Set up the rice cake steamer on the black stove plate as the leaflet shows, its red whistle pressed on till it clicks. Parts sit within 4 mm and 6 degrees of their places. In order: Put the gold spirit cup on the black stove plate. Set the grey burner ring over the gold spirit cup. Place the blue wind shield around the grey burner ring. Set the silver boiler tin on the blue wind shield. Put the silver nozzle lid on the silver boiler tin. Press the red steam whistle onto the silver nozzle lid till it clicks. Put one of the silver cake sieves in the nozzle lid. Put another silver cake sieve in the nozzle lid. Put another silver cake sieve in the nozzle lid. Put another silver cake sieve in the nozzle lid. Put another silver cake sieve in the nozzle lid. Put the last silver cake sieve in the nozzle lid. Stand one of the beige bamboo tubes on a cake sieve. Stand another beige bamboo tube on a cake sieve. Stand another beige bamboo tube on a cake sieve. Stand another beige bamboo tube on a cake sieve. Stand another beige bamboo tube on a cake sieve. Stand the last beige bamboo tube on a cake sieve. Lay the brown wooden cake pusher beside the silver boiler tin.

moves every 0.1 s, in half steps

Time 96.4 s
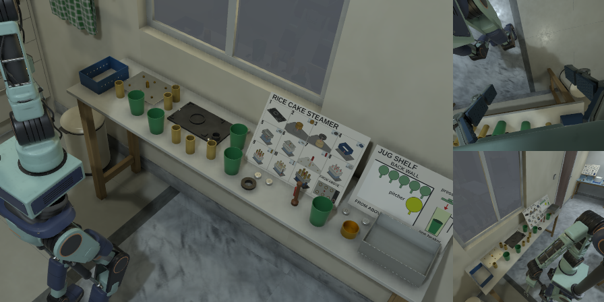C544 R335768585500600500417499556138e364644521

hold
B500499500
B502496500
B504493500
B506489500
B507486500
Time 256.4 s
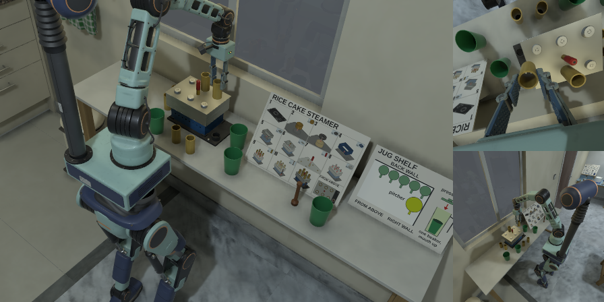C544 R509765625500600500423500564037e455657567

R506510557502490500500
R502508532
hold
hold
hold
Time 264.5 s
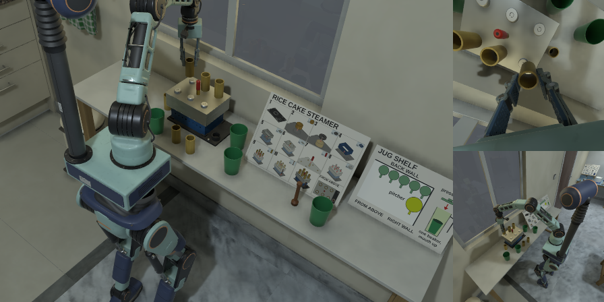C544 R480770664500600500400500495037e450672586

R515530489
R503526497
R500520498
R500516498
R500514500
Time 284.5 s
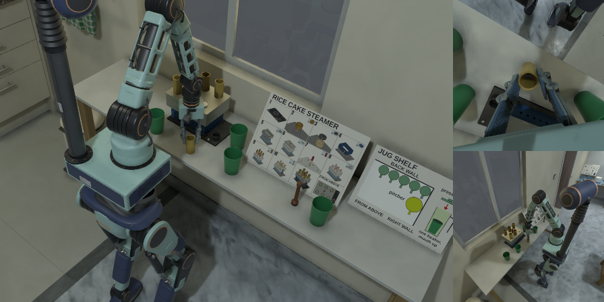C544 R484815593500600500401500490037e464662570

hold
R500478500e480486491
R501452502
R501428504
R503416505
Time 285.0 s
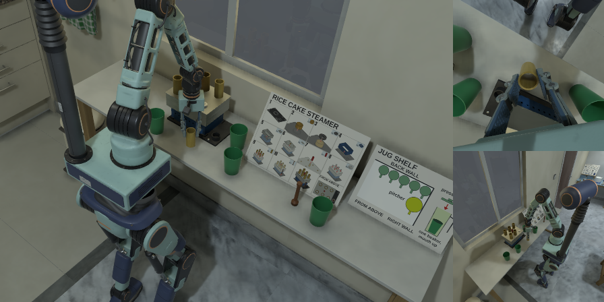C544 R484803593500600501401500490037e458657565

R505406512
R509402521
R513404530
R517410539
R523416554
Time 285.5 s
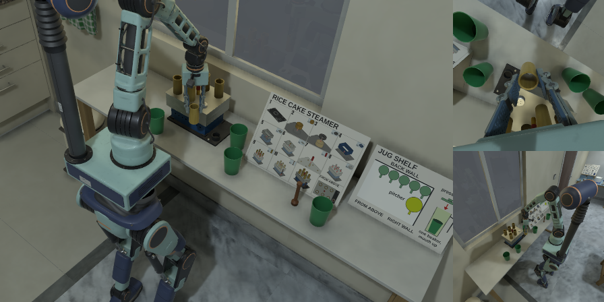C544 R487778601500600500401500490037e449648549

R527426563
R531446572
R533464574
R530486568
R522504551
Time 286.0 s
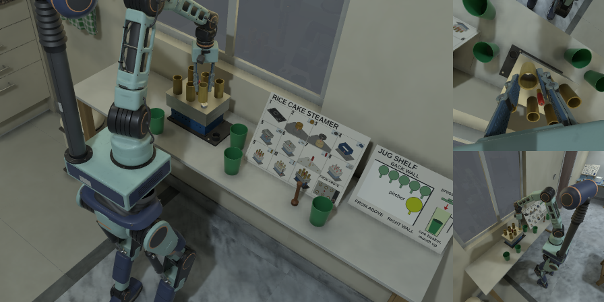C544 R495767619499600499401499490037e451651556

R511508528
hold
R500500502
hold
R500504500
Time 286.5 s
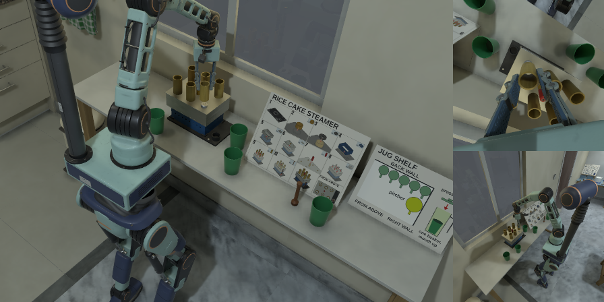C544 R496768621500600500401500490037e453653559

R500518500
R500532500
R502532500500500498500
R502524500
R500516500
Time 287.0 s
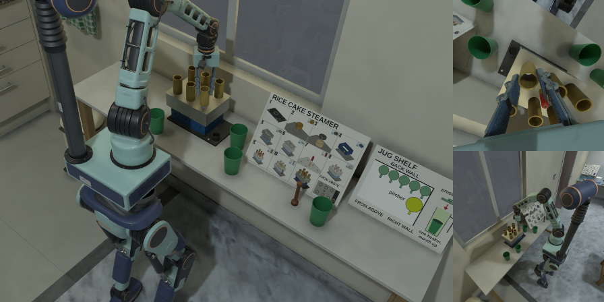C544 R496775621500600500401500490037e454655562

R500514500
R500514500
R500514500
hold
hold
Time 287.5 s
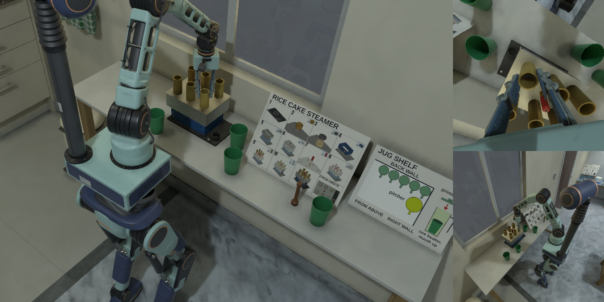C544 R496777621500600500401500490037e454655564

R500504500498500500516
hold
R500502500500500500500
hold
R500494500
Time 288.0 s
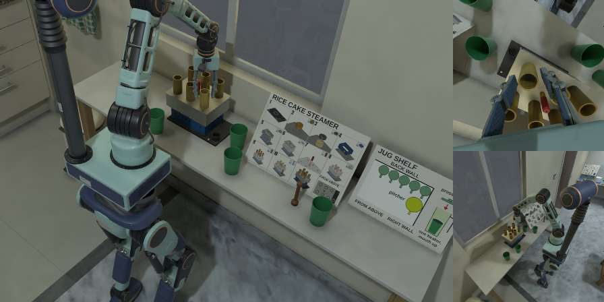C544 R496778621500600500401500490053e454656564

R500474500
R500454498
R509452488
R522462477500500500488
R542476457
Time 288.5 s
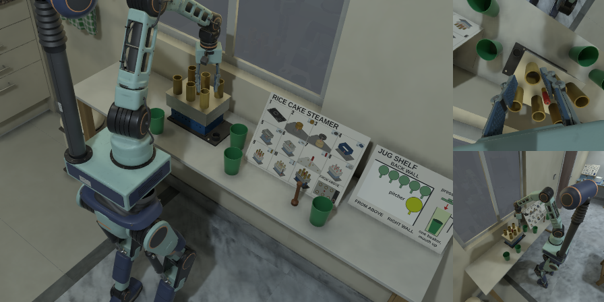C544 R499768618501600500401501490050e453653558

R559490439
R570500427e517496482
R576506420e520498487
R577510419
R577514419
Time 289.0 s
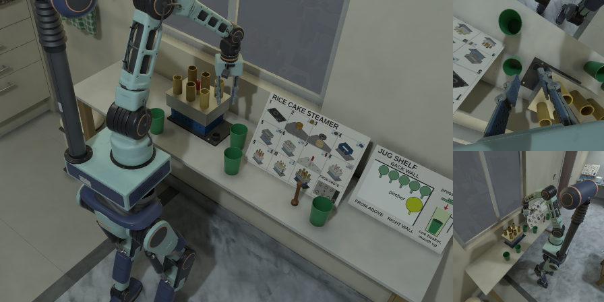C544 R519768597500600500401500490041e458651553

R577516417
R577516419
R576516420
R576518420
R576520420
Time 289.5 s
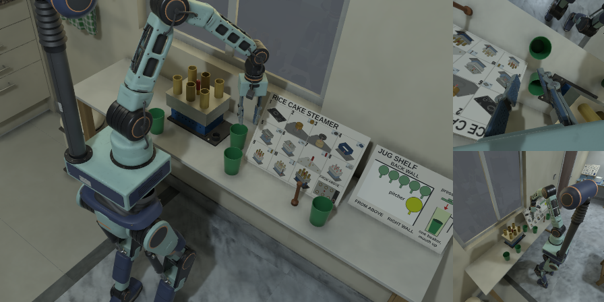C544 R540773575500600500401500490041e470654551

R579520419
R576522420
R577522419
R577522419e560532493
R577522419
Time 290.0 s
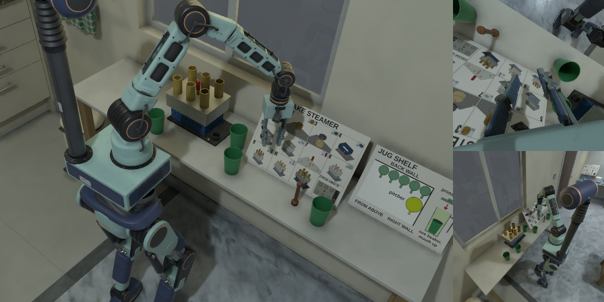C544 R561779553500600500401500490041e485661548

R576524420
R576526420
R576528420
R573528424
R562526437
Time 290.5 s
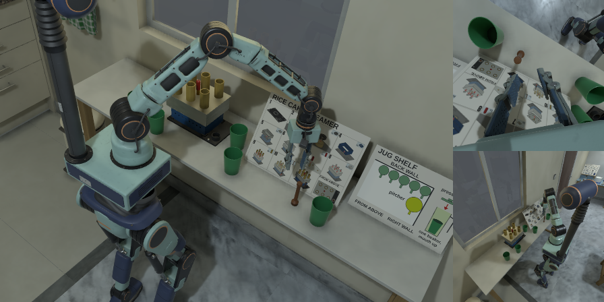C544 R581786531500600500401500490041e503673541

R545524452
R525516473
R508504492
hold
R500498500500500500500
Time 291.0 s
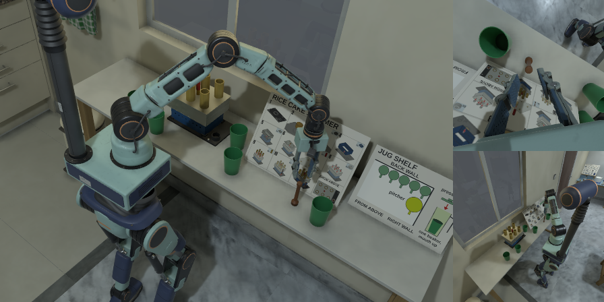C544 R586789527501600500401501490041e508678538

hold
hold
R500522502
R500544502
R500554500e516526510
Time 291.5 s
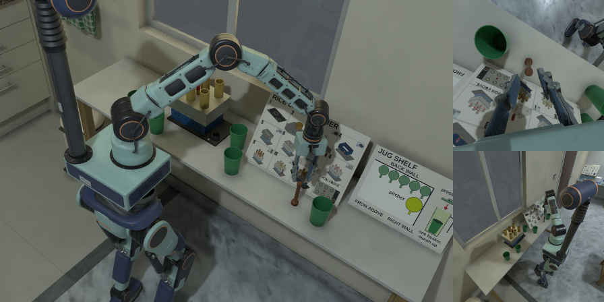C544 R586795527500600500401500490041e510680538

R500550500e516526510
R500544502e514520503
R500534500
R500518500
hold
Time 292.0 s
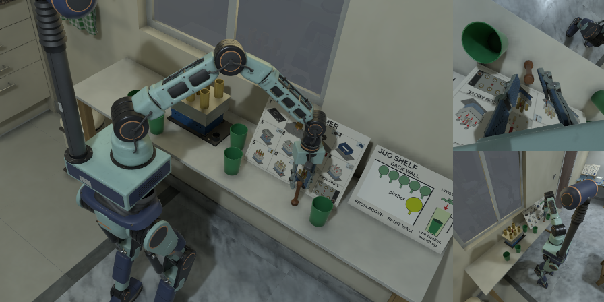C544 R586804527500600500401500490041e513685539

hold
R500500500500500500460
hold
hold
hold
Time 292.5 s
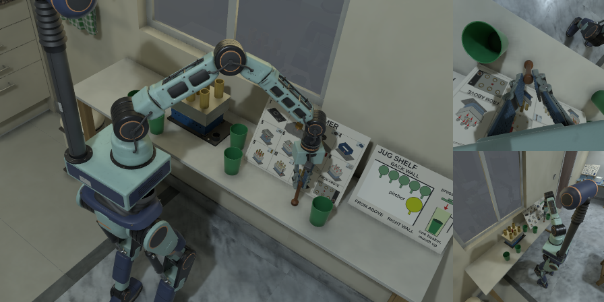C544 R586804527500600500401500490019e513685539

hold
hold
hold
hold
R497478503
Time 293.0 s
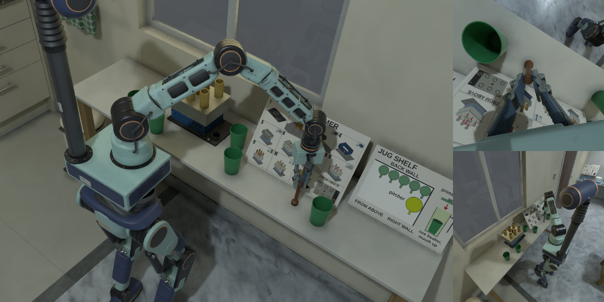C544 R586804527500600500401500490017e513685539

R491456510500498500500
R472448530500492500500
R454452550500486500500
R442456566498482501500
R434458574500480502500
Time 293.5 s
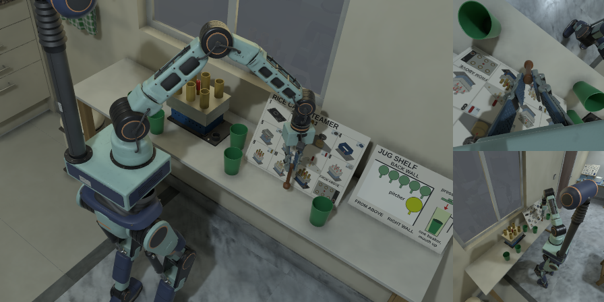C544 R575790539501600500402501479017e503673543

R430464579500480502500
R428468579500478502500
R428470581500478502500e440464524
R428472581501480502500e441468522
R428476581500480502500
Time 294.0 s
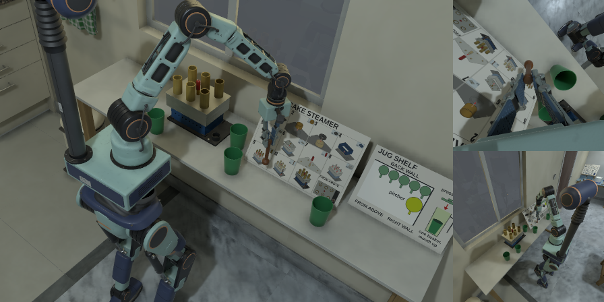C544 R555782561501600500408501460017e486661549

R428478581500478502500
R427480582500478502500
R427480582501478502500
R427484582501478502500
R427488582500478500500
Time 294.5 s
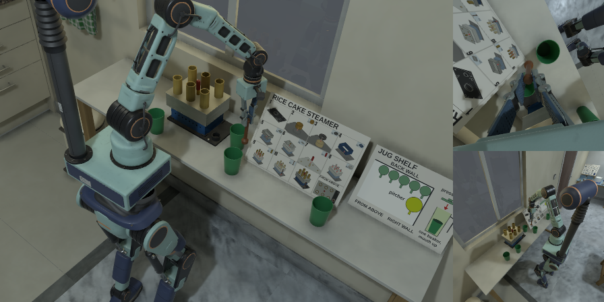C544 R535777583501600500419500442017e473655551

R424492586500478500500
R425494584500478502500
R428502581501478502500
R435514574502480500500
R451528555500486500500
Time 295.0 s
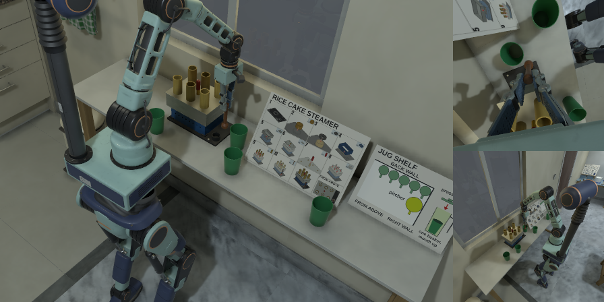C544 R516778605501600499432500427017e465655556

R468540537500490500500
R485554519e510520534
R495558505e513520530
R500538500e512512518
R500512498e505504503
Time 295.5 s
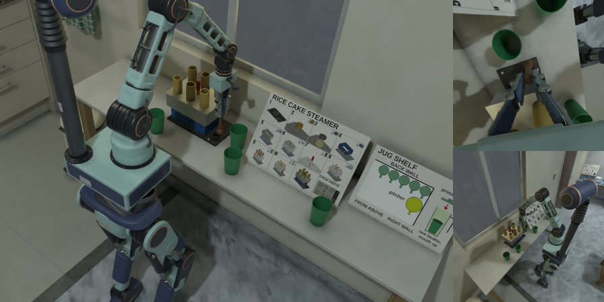C544 R513790608501600499434500425017e467659564

Re500500498
hold
R500500502
R490512514
R479526524501500502500
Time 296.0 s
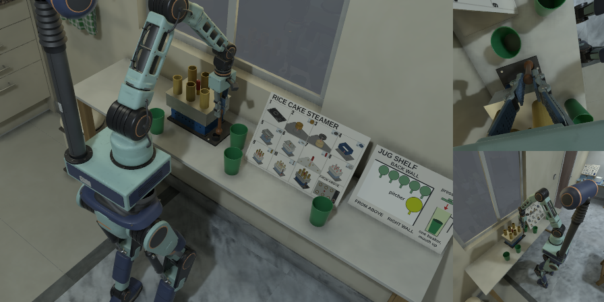C544 R512791610500600500434500425017e467660565

R482532520
R491528510
R498522501
R500518500
R500516500
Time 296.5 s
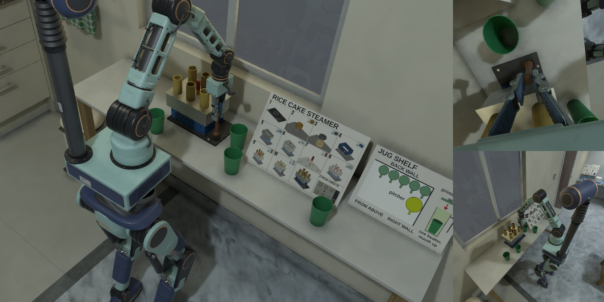C544 R510798612499600500434500425017e469663569

R500514500
R500516500
R500514500
R500508500
hold
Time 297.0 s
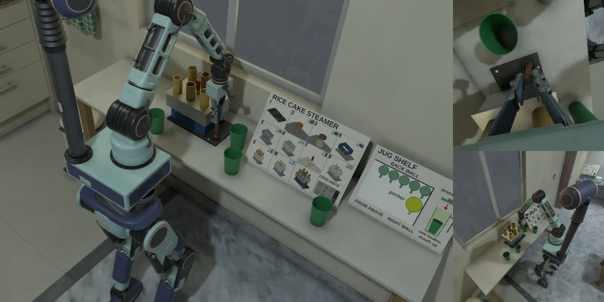C544 R510801612500600500434500425017e471665570

hold
R500500500500500500515
hold
hold
hold
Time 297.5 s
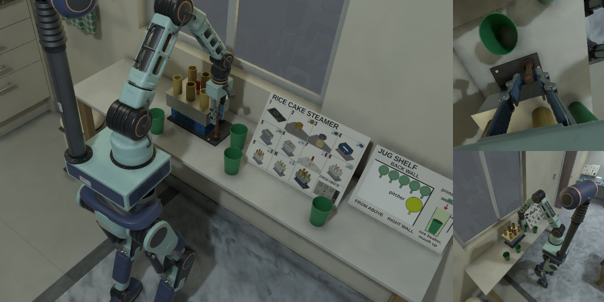C544 R510801612500600500434500425033e471665570

R500496500
R500476500
R500452500
R500434498
R495430495500500500537
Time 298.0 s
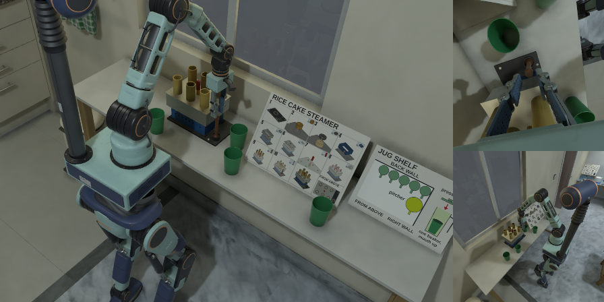C544 R510792612500600500434500425033e468660566

R483432479
R469436459
R459438442
R449440433
R446448428
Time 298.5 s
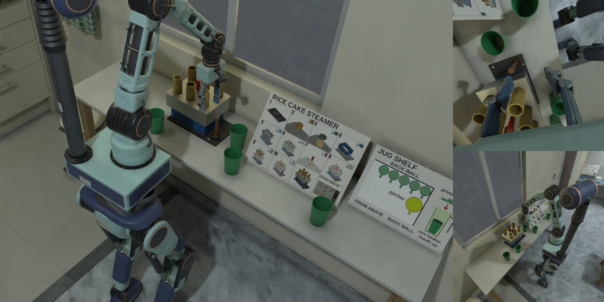C544 R500773598500600501434501425070e456649548

R448456429
R456470439
R463484451
R480496474
hold
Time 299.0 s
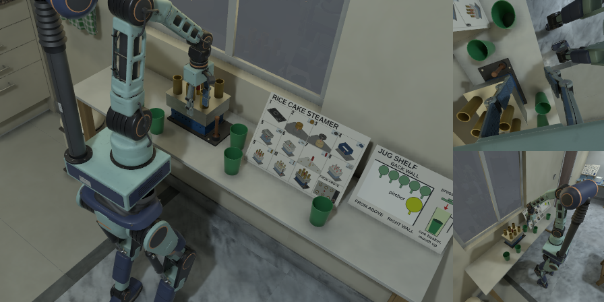C544 R490768586500600501434501425070e446644531

hold
hold
hold
R500500500
hold
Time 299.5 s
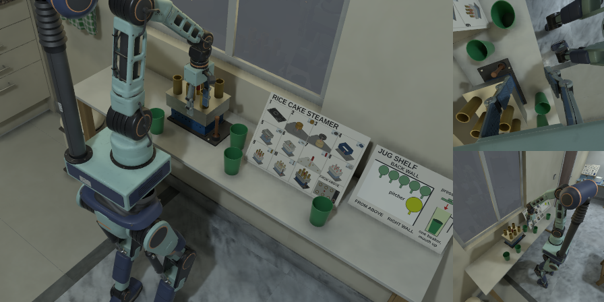C544 R491768586500600500434500425070e447644531

hold
hold
hold
hold
hold
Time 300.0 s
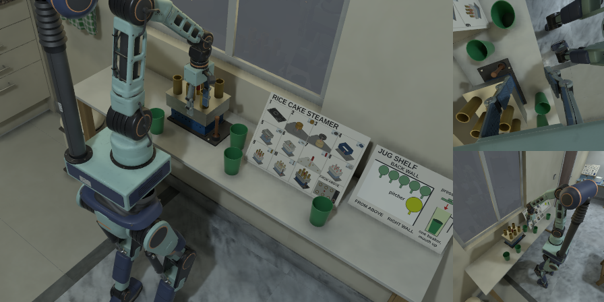C544 R491768586500600500434500425070e447644531

done
